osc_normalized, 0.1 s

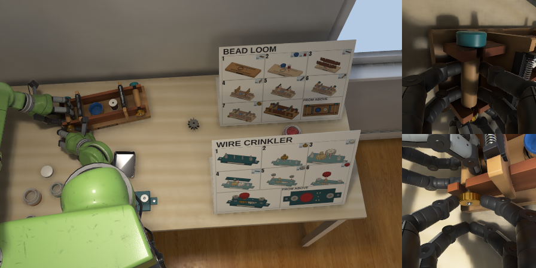R 503 -124 39, 71 26 -65, -15 -85 -50, 23, tips 19 -18 146, 18 21 146, -18 6 143, -18 -6 143. L 575 -139 46, -10 -57 -82, -15 -80 58, 16, tips 18 17 145, 18 -15 145, -18 -15 145, -18 16 145. Base. Camera -195 -292 1469, 34 -15 -93, -40 -91 0

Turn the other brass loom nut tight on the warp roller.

[-0.001, -0.002, -0.003, -0.089, 0.011, -0.004, 0.61, 0.000, 0.000, 0.000, 0.000, 0.006, 0.001, 0.000, 0.006, 0.001, 0.000, -0.006, 0.001, 0.000, 0.000, 0.000, 0.000, 0.000, 0.000, 0.99, 0.000, 0.000, 0.000, 0.000, 0.000, 0.000, 0.000, 0.000, 0.000, 0.000, 0.000, 0.000, 0.000, 0.000, 0.000]
